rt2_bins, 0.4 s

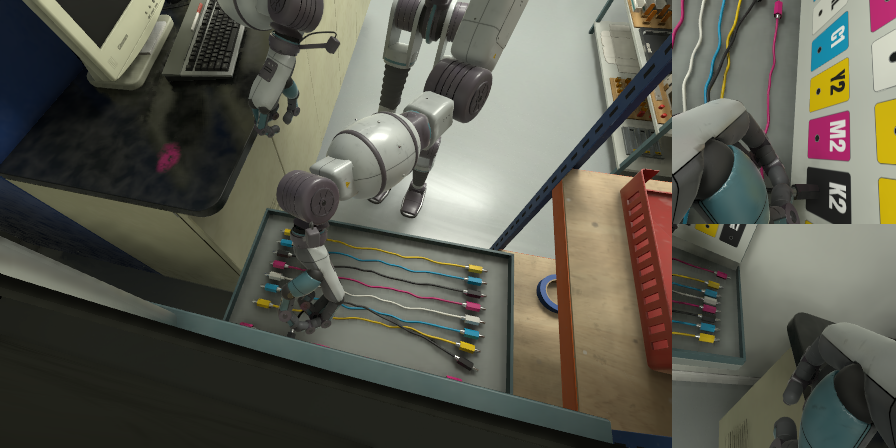R 548 -159 955, -1 -3 -100, 96 -27 0, 6, tips 24 39 133, 27 77 135, 8 54 93. L 928 102 903, 88 -20 -43, 18 -69 70, 0, tips 27 -48 133, 28 -65 136, 9 -56 78. Base. Camera 970 270 1539, -38 -28 -88, -48 88 -7

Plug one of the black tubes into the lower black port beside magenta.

0 128 128 128 128 128 128 241 128 128 128 128 128 128 128 128 128 123 127 128 128 128 128 255 128 128 128 128 128 128 128 128 128 128 128 128
